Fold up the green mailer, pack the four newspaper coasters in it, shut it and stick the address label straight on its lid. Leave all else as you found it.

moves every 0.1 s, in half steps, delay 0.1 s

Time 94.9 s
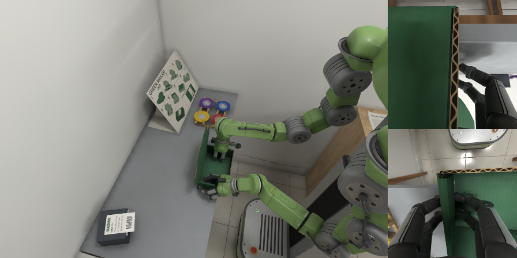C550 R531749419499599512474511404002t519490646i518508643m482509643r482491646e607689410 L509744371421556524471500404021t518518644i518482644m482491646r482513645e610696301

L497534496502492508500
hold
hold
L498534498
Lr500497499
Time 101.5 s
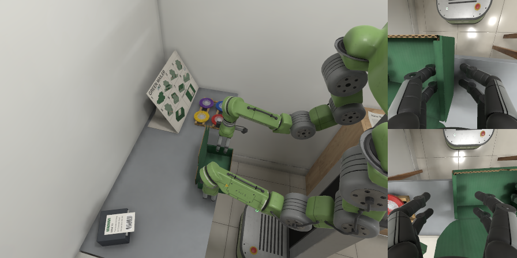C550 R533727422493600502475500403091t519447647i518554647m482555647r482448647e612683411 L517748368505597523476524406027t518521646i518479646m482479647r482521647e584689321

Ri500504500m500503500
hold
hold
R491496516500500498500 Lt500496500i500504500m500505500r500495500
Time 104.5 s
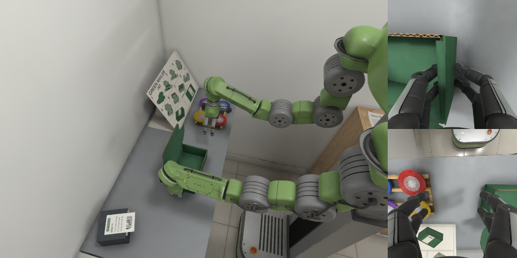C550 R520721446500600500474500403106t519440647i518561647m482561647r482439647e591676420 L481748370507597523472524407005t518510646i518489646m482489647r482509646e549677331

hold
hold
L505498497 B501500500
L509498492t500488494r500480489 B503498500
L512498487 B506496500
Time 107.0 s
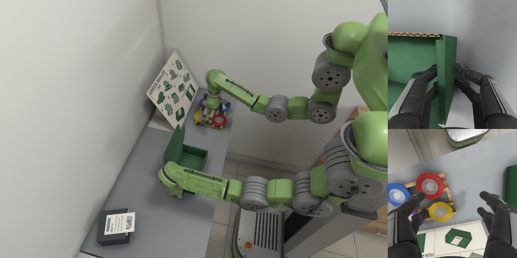C550 R524724465500600500445500416106t519439647i518561647m482561647r482439647e590677429 L481749370507597523471524407004t518510646i518489646m482489647r482509646e551682333

R545550552500522500500
R531558532
R520552520
R513540512 Lt500489496i500519491m500521491r500480490
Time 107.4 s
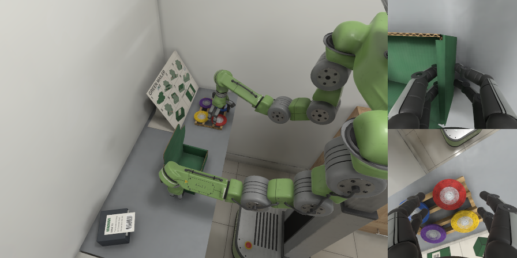C550 R533734475500600499434499425106t519439647i518561647m482561647r482439647e595681431 L481749370507597523471524407004t518509646i518489646m482489647r482509645e551682333

R507524505
hold
hold
hold
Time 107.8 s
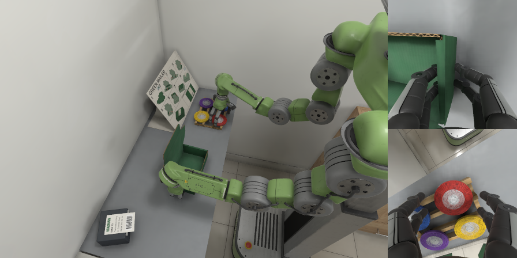C550 R534740477500600500434500425106t519439647i518561647m482561647r482439647e596683431 L481749370507597523471524407005t518509646i518489646m482489647r482509646e551682333

R500508498t500506500i500495500m500496500r500505500
R500518498t500512500i500490500m500490500r500511500
R500524498i500489500m500490500r500512500
R500524500t500507500i500489500m500490500r500512500
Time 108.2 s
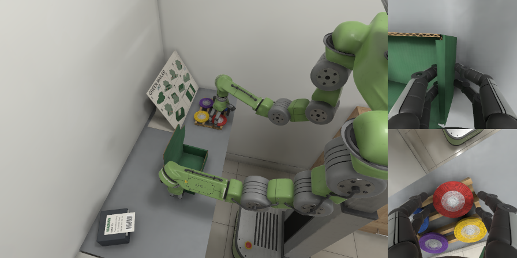C550 R534742477500600500434500425091t519448647i518555647m482554647r482446647e596684431 L481749370507597523471524407005t518509646i518489646m482489647r482509645e551682333

R502516498t500504500i500489500m500490500r500511500
R502504498t500503500i500496500m500491500r500505500
Rt500499500i500499500m500500499r500501500
Ri500492500m500493500r500509500
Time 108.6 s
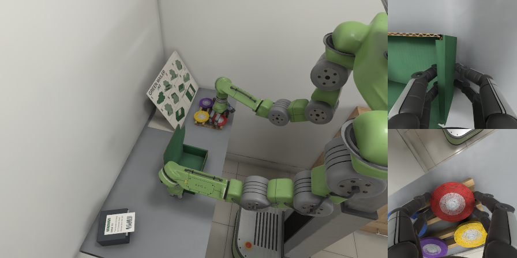C550 R534745477500600500434500425080t519452647i518548647m482548647r482453647e596685431 L481749370507597523471524407005t518509646i518489646m482489647r482509645e551682333

Rt500506500i500483499m500485499r500518499
Rt500511500i500477498m500478498r500524498
R502498500
R502492500r500525497
R502468498
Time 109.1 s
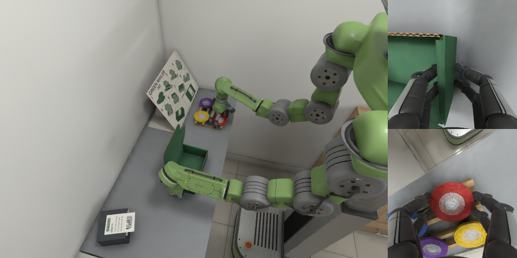C550 R534745477500600500434500425077t519452647i518545647m482545647r482453647e596685431 L481749370507597523471524407005t518509646i518489646m482489647r482509645e551682333

R501444496i500480498r500524498
R500426488
R500426482
R501450485
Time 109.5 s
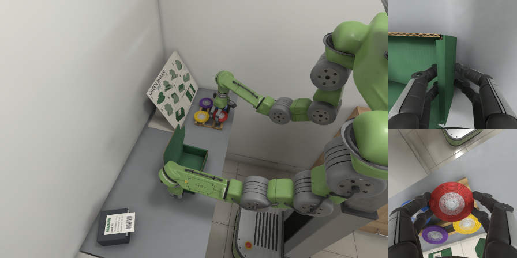C550 R534733475499600500434500425077t519452647i518545647m482545647r482453647e597682431 L481749370507597523471524407005t518509646i518489646m482489647r482509646e551682333

hold
hold
hold
R453486469500486498500
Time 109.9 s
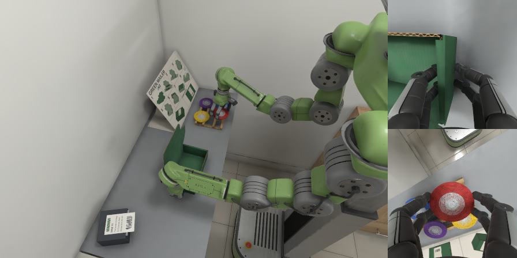C550 R534729474500600500434500425077t519452647i518545647m482545647r482453647e597680430 L481749370507597523471524407005t518509646i518489646m482489647r482509645e551682333

R407472435500472500500e442484504
R393468418500470500500e434480497
R406476409500474500500e440480488
R424482397500476502500e456484476
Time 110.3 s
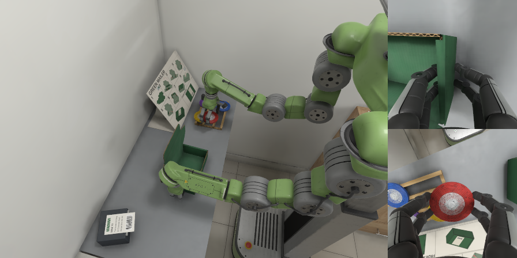C550 R516724461501600500448501414077t519452647i518545647m482545647r482453647e587677430 L481749370507597523471524407005t518509646i518489646m482489647r482509646e551683333

R439492382498480502500e469492466 L502502500
R448500364498484500500e471494459
R449504349498486500500e466494452 Le496498501
R449508347498488502500
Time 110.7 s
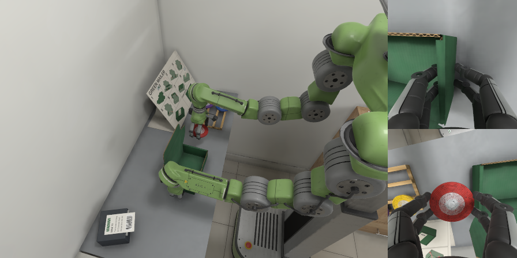C550 R503723434501600500461501408077t519452647i518545647m482545647r482453647e578674423 L481749370507597523471524407005t518509646i518489646m482489647r482509646e551683333

R451512359498490502500
R461516388498492500500
R473524420
R483550448498498502500
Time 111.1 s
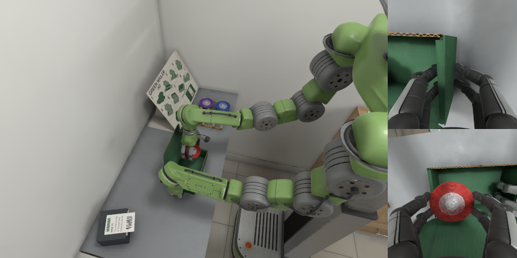C550 R493726406501600501468501405077t519452647i518545647m482545647r482453647e570671413 L481749370507597523471524407005t518509646i518489646m482489647r482509646e551682333

R489576467
R495580485
R499570496
R500554502
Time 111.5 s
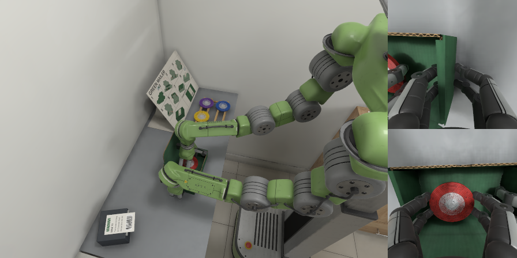C550 R491739400501600500468501405077t519452647i518545647m482545647r482453647e567674409 L481749370507597523471524407005t518509646i518489646m482489647r482509646e551682333

R501538504
R503520504
hold
hold
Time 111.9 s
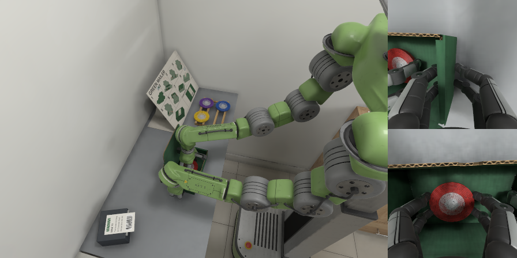C550 R490748399500600500468500405077t519452647i518545647m482545646r482453647e566676409 L481749370507597523471524407005t518509646i518489646m482489647r482509646e551682333

Rt500505500i500490500m500490500r500512500
R502498502t500499500i500499500m500499500r500500501
Ri500501500m500501500r500499500
R500494500t500499500i500502500m500502500r500499500
R500472500t500498500i500502500m500502500r500499500
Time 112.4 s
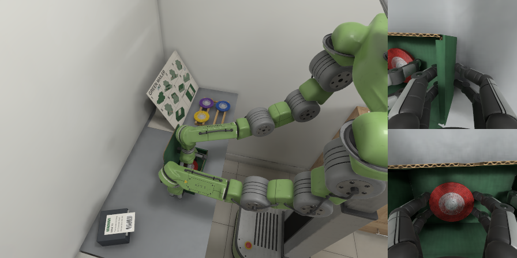C550 R491748400500600500468500405079t519451647i518546647m482546647r482451647e567677410 L481749370507597523471524407005t518509646i518489646m482489647r482509646e551682333

R502448502t500497500i500503500m500503500r500498500
R505432503t500492500i500509500m500510500r500492500
R505426505t499490500i500512500m500513500r500489500
R504430509m500510500
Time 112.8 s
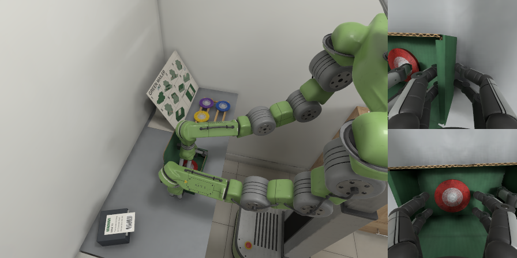C550 R491739400499600500468500405088t519447647i518551647m482551647r482448647e568674410 L481749370507597523471524407005t518509646i518489646m482489647r482509646e551682333

R508444521
R521460551500504498500
R534472589500506498500
R547480629500508500500e536516548 Le498498500
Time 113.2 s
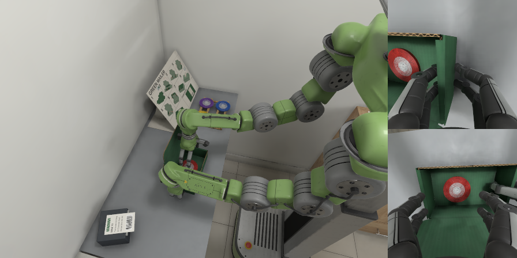C550 R493726405499600500467500406105t518439647i518560647m482561647r482439647e570671412 L481749370507597523471524407005t518509646i518489646m482489647r482509646e551682333

R556484656502510500500e541516553
R560490665502514498500e535510554
R556494664500516498500e525504554
R540504659502526498500e507502556
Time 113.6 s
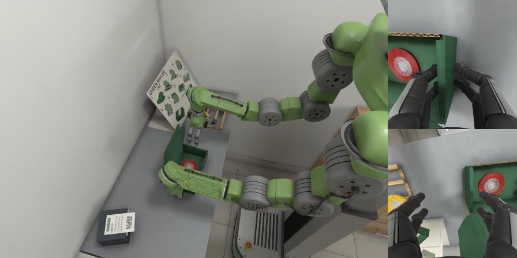C550 R502723432499600500461500408105t518439647i518560647m482561647r482439647e579674423 L481749370507597523471524407005t518509646i518489646m482489647r482509646e550682333

R523510653502534500500e486498560 Le498502500
R507520637502536500500
R498530619502532500500
R497544584502518500500
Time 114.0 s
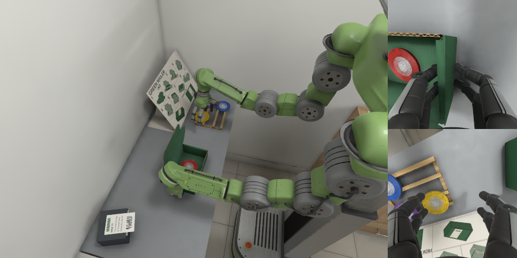C550 R509724466500600499443499418105t518439647i518560647m482561647r482439647e578674436 L481749370507597523471524407005t518509646i518489646m482489647r482509646e551682333

R501554553
R502554530504502501500
R502544518
R500526508
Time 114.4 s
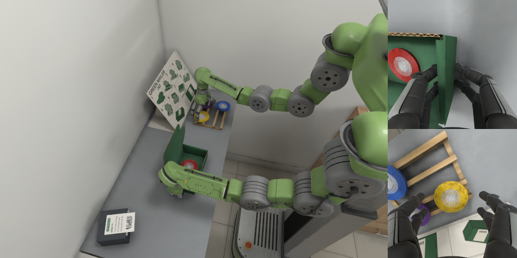C550 R509736483501600499434500425105t518439647i518560647m482561647r482439647e574675442 L481749370507597523471524407005t518510646i518489646m482489647r482509646e551682333

R500508502
hold
hold
R500508498t500504500i500498500m500498500r500502500e496492501 Le496488501
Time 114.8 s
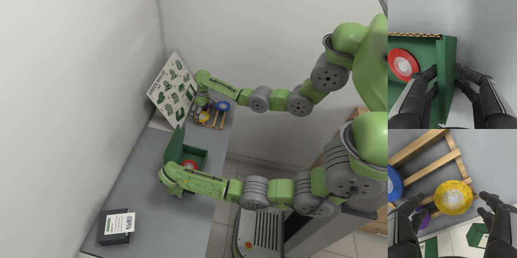C550 R509739484500600500434500425105t518439647i518560647m482561647r482439647e574676443 L481749370507597523471524407005t518509646i518489646m482489647r482509646e551682333

R499518496t500509500i500492500m500492500r500507500
R499524496t500512500i500489500m500489500r500511500
R502528498i500489500m500489500r500511500
R500516500t500505500i500489500m500489500r500511500
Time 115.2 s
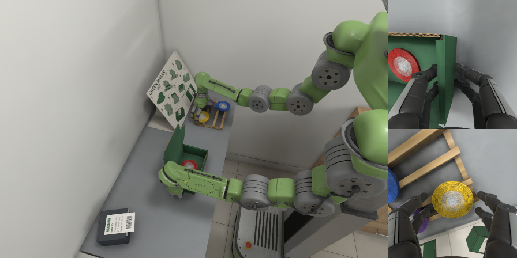C550 R508742484500600500434500425094t518445647i518556647m482556647r482443647e574675443 L481749370507597523471524407005t518509646i518489646m482489647r482509646e550680333

Rt500503500i500495500m500490500r500510500
R502498498t500493500i500499500m500499500r500500499
Rt500499500i500492500m500493500r500508500
Rt500506500i500483499m500484499r500517499
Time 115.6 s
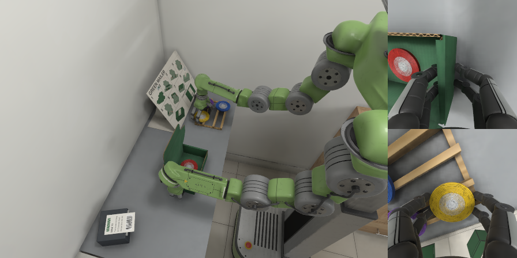C550 R508745484500600500434500425081t518450647i518547647m482547647r482451647e574676443 L481749370507597523471524407005t518509646i518489646m482489647r482509646e550680333

Rt500513500i500478498m500478498r500523499
R502496500r500524498
R502490500
R502468498
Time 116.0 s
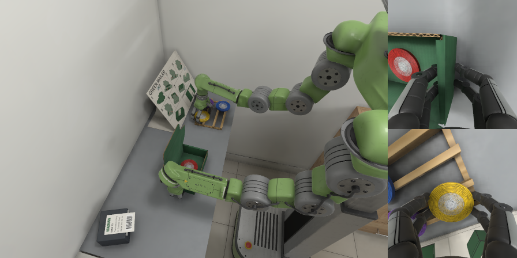C550 R508745484500600500434500425077t518450647i518544647m482544647r482451647e574676443 L481749370507597523471524407005t518509646i518489646m482489647r482509646e550680333

R501446496
R502428487
R502424481
R501450485
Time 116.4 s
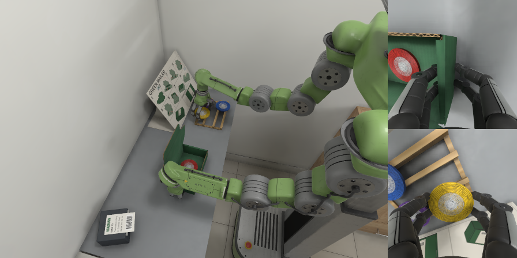C550 R508735483500600501434500425077t518451647i518544647m482544647r482451647e575673442 L481749370507597523471524407005t518509646i518489646m482489647r482509646e550680333

hold
hold
hold
R508484447500484500500
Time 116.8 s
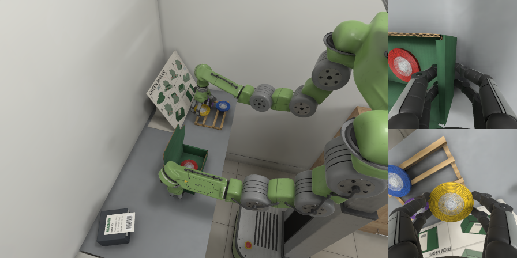C550 R508729481500600500434500425077t518451647i518544647m482544647r482451647e575672441 L481749370507597523471524407005t518509646i518489646m482489647r482509646e550680333

R513470393500470500500 Lt500489494r500479489
R509468372500468500500
R498476372498472498500
R480488371498476498500
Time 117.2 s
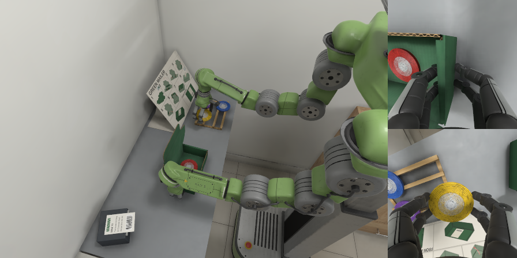C550 R510724464499600501447500415077t518451647i518544647m482544647r482451647e580673432 L481749370507597523471524407005t518509646i518489646m482489647r482509646e550680333

R465496370498480498500 Lt500489495m500520491
R455502360498484498500e471498457 Le498498500
R449504351498486500500
R450508355498488500500
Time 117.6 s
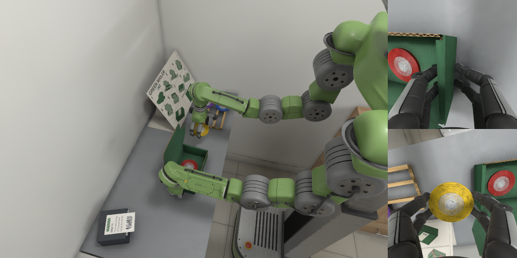C550 R503723435500600501461501408077t518451647i518544647m482544647r482451647e578673422 L481749370507597523471524407005t518509646i518489646m482489647r482509646e550680333

R457512368498490500500
R464516395
R475524426
R484550452498498502500
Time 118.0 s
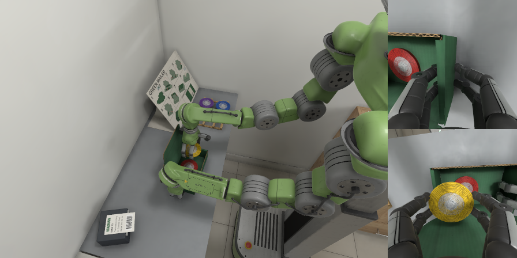C550 R493726408501600501467501406077t518451647i518544647m482544647r482451647e570670413 L481749370507597523471524407005t518509646i518489646m482489647r482509645e551680333

R490574469
R495578485
R499566494
R502550500
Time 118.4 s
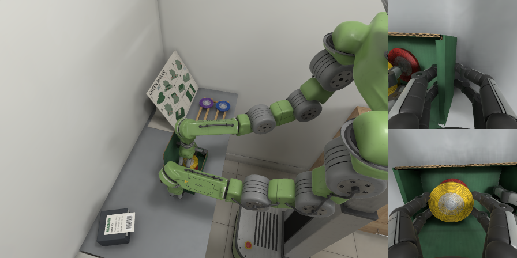C550 R490739400501600500468500405077t518451647i518544647m482544647r482451647e567673410 L481749370507597523471524407005t518509646i518489646m482489647r482509645e551680333

R502534502
R502518502
hold
hold
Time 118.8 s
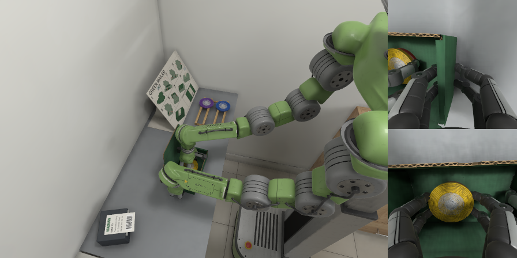C550 R490747400500600500468500405077t518451647i518544647m482544647r482451647e567675409 L481749370507597523471524407005t518509646i518489646m482489647r482509645e551680333

hold
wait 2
R503500504
hold
hold
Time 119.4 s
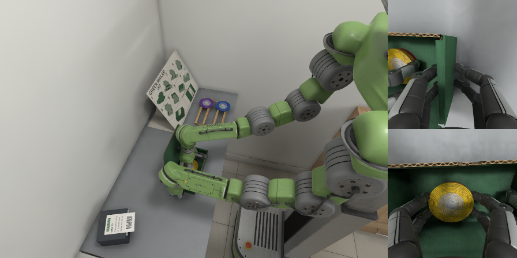C550 R490747400500600500468500405077t518451647i518544647m482544647r482451647e567675410 L481749370507597523471524407005t518509646i518489646m482489647r482509645e551680333

hold
R502498500t500505500i500490499m500490499r500512500
R502496500t500499500i500500501m500500501r500500501
Ri500501500m500501500r500499500
R500492500t500499500i500501500m500501500r500499500
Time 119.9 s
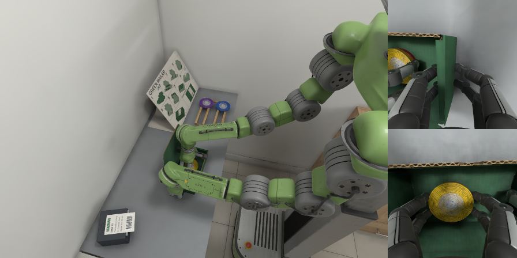C550 R491747400500600500468500405079t519450647i518545647m482545647r482450647e567675410 L481749370507597523471524407005t518509646i518489646m482489647r482509645e551680333

R500472500t500498500i500502500m500502500r500498500
R502450500t500497500i500502500m500502500r500498500
R505434503t500492500i500511500m500511500r500492500
R505428505t500491500i500514500m500514500r500490500
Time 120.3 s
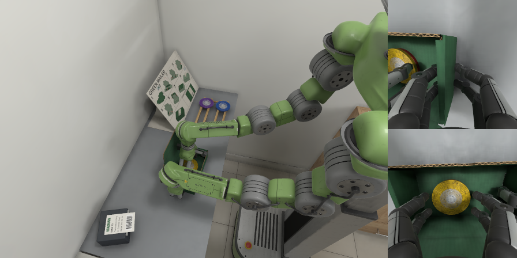C550 R491740400499600500468500405085t519447647i518548647m482548647r482448647e567674410 L481749370507597523471524407005t518509646i518489646m482489647r482509645e551680333

R504436511t500494499r500493499
R508448521
R521462551502504498500i500502499m500502499
R534472587500506498500r500499500e525508534
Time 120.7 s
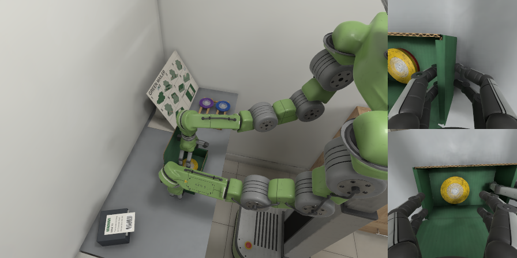C550 R491728403499600500468500405105t519439647i518560647m482560647r482440646e569670411 L481749370507597523471524407005t518509646i518489646m482489647r482509645e551680333

R546480627500510498500e538514547
R554484656500512498500e542512555
R558490666500514500500e536510556
R560494665502514500500e531508553
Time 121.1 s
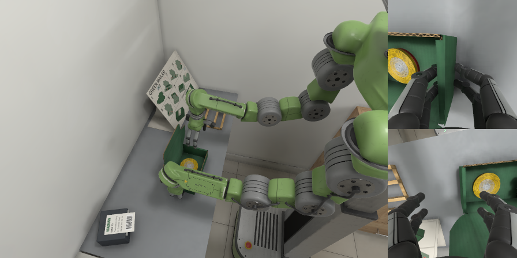C550 R502723432499600499461499408105t519439646i518561646m482561646r482439646e577673420 L481749370507597523471524407005t518509646i518489646m482489647r482509645e550680333

R564498654502516498500e526506550
R568500645502518498500e526504546
R577506639502520500500e529508543
R586508640502522500500e529508543 Lt500490496i500520490
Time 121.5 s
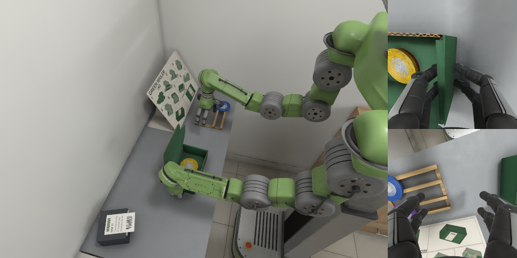C550 R516723465500600499449499414106t519439646i518561646m482561646r482439646e583674431 L481749370507597523471524407005t518509646i518489646m482489647r482509645e550680333

R588512631502522498500e523510544 Le496500501
R584514620502520498500
R569516598504516499500
R554520575504512499500
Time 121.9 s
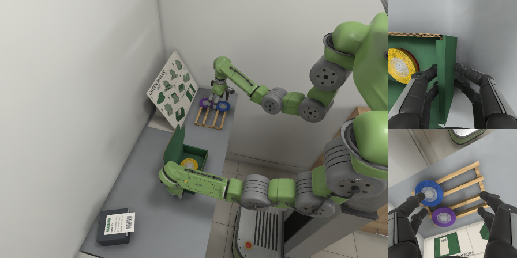C550 R534726493500600499437499422106t519439646i518561646m482561646r482439646e589676440 L481749370507597523471524407005t518510646i518489646m482489647r482509645e550680333

R539534553
R526550538
R517554525
R511548516
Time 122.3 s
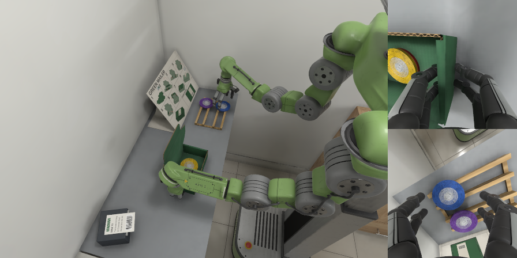C550 R541734504500600499434500425106t519439646i518561646m482561646r482439646e591678445 L481749370507597523471524407005t518510646i518489646m482489647r482509645e550680333

R506528507
hold
hold
hold
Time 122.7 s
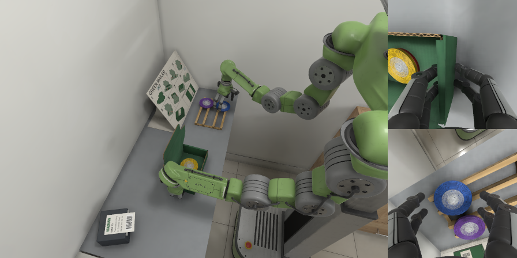C550 R542739505500600500434500425106t519439646i518561646m482561646r482439646e592680446 L481749370507597523471524407005t518510646i518489646m482489647r482509645e550680333

hold
hold
R499500496
hold
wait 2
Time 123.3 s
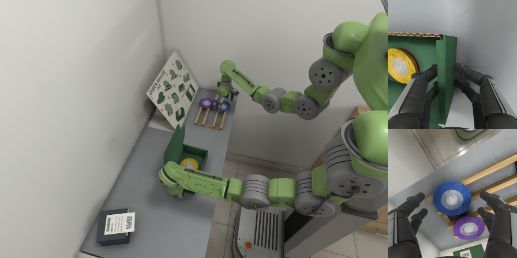C550 R542740505500600500434500425106t519439646i518561646m482561646r482439646e592680446 L481749370507597523471524407005t518510646i518489646m482489647r482509645e550680333

R500506498t500506500i500494500m500494500r500507500
R498518498t500512500i500488500m500488500r500512500
R498524498t500511500i500487500m500487500r500513500
R500524498t500507500i500487500m500487500r500513500
R502516498t500504500i500494500m500494500r500506500
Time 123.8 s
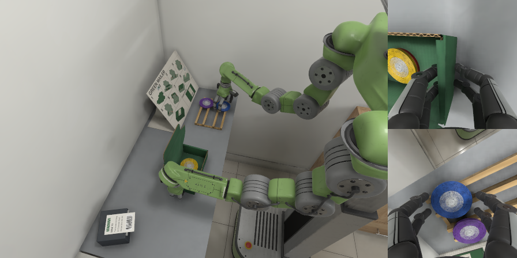C550 R541743505501600500434500425085t519449646i518551646m482551646r482449646e591681446 L481749370507597523471524407005t518510646i518489646m482489647r482509645e550680333

Rt500492500i500499500m500498500r500502500
Rt500498501i500491500m500491500r500510500
Rt500505501i500482499m500482499r500518499
Rt500513500i500477498m500477498r500524498
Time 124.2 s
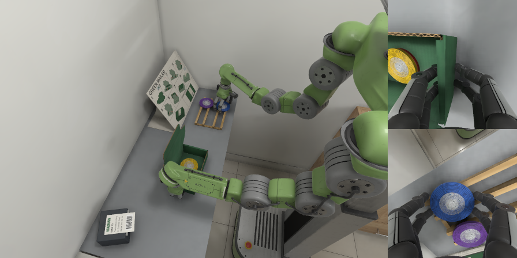C550 R541745505500600500434500425085t519447647i518547646m482547646r482452646e591682446 L481749370507597523471524407005t518510646i518489646m482489647r482509645e550680333

hold
hold
hold
L502498500i500519490m500521491r500478488
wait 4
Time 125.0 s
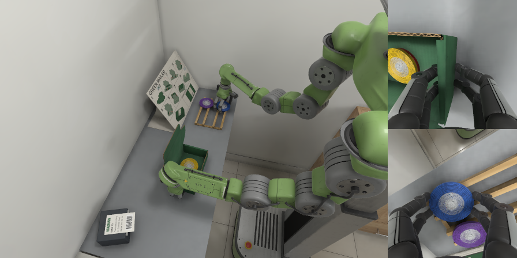C550 R541745505500600500434500425077t519451647i518545646m482545646r482452646e592682446 L481749370507597523471524407005t518510646i518489646m482489647r482509645e550680333

R502486500
R502470498
R500450492 L502500498
R499438484
